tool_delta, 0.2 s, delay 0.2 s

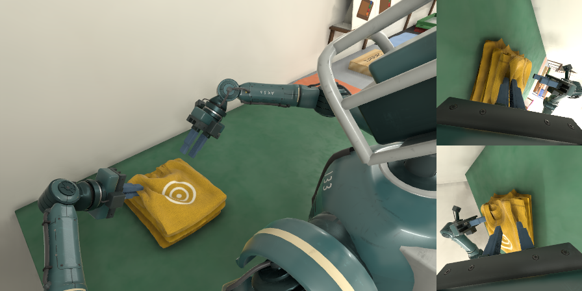R -92 536 661, -55 68 -48, 51 73 45, 31. L -220 562 535, 51 57 64, 35 -82 45, 5. Base. Camera 638, -1 62 79, 100 1 0

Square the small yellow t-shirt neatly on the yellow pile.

R503491507485497498500 L500500500500500500499
